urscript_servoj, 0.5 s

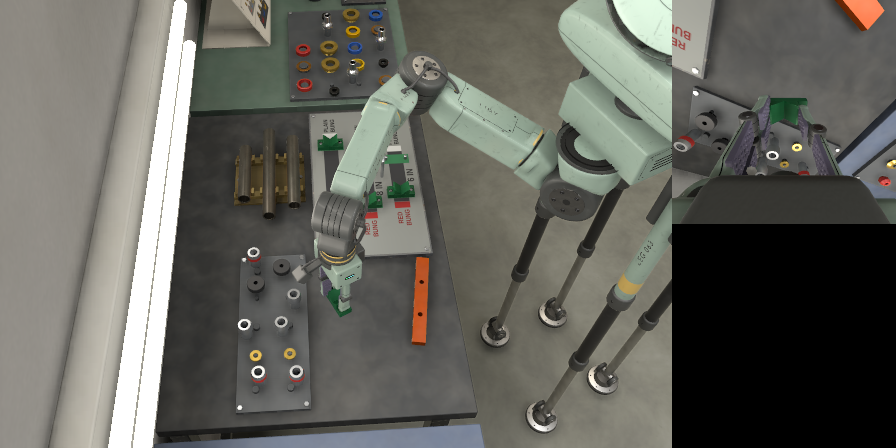R joints 59 109 -86 102 -71 90 41, 715 -50 87, 0 0 -100, -5 100 0, 34. Torso joints 619. Base. Camera 998 522 1165, -26 -54 -80, -89 45 -1
servoj([1.0319, 1.8969, -1.5022, 1.7825, -1.2397, 1.5685, 0.7159])
rq_move(183)
set_torso([0.619])
set_base([0.000, 0.000, 0.0000])

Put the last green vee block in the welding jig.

servoj([1.0331, 1.8968, -1.5016, 1.7829, -1.2399, 1.5683, 0.7156])
rq_move(255)
set_base([0.002, 0.010, -0.1206])
